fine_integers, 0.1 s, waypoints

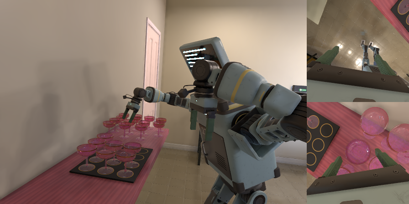R 504 -448 131, 41 15 -90, 34 -94 0, 101. L 325 317 272, 0 0 -100, 0 -100 0, 110. Base. Camera 641 947 465, -22 -96 -14, -98 21 6
50434,-44778,13059,-29404,-5151,-6821,10066,32503,31724,27213,31411,21,12,11000,0,0,0

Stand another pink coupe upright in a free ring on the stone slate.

52015,-44106,9858,-29447,-5118,-6986,10066,32572,31766,27139,31411,20,13,11000,-4,-18,0
